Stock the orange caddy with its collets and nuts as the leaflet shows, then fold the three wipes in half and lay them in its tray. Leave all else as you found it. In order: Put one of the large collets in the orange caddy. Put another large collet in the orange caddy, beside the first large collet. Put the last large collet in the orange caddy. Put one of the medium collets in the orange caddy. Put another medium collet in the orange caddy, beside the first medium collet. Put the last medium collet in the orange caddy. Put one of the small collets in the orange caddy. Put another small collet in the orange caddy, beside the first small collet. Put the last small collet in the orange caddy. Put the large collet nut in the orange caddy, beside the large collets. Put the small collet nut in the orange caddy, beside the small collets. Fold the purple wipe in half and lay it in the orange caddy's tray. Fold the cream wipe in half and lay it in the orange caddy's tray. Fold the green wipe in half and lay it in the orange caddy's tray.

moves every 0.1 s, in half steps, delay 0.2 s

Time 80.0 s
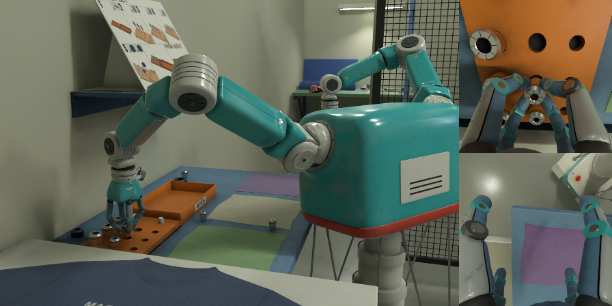C512 R591583672500600499416500445126t500427623i572500623m500572623r428500623e658503666 L436606531498600506589499545019t500515623i517500623m500483623r483500623e484515487

L502508499
L502508499
L502506499
L500506500
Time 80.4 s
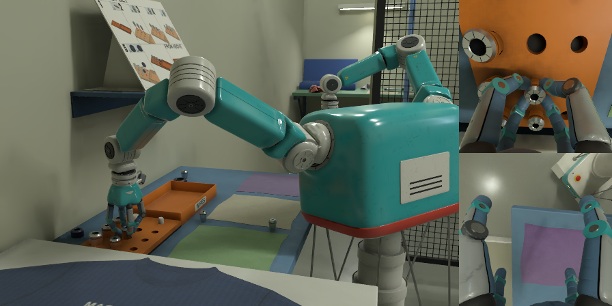C512 R591583672500600499416500445126t500427623i572500623m500572623r428500623e658503666 L436609531498600506589499545019t500515623i517500623m500483623r483500623e483516488

L500504500
L502496499
hold
hold
